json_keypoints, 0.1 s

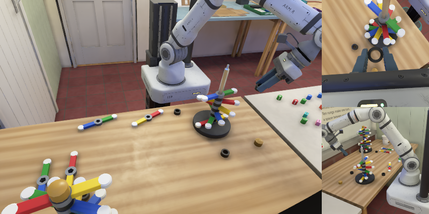R 514 156 1147, -28 -45 -85, -85 53 0, 30. Base. Camera 983 -379 1522, -73 26 -63, 30 95 5
{"arm": {"points": [548.1, 210.5, 1249.0, 535.4, 142.9, 1147.5, 492.9, 169.7, 1147.5]}, "base": [0.0, 0.0, 0.000]}

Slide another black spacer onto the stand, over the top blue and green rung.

{"arm": {"points": [518.9, 182.2, 1287.1, 499.2, 115.5, 1186.6, 462.0, 141.8, 1186.8]}}
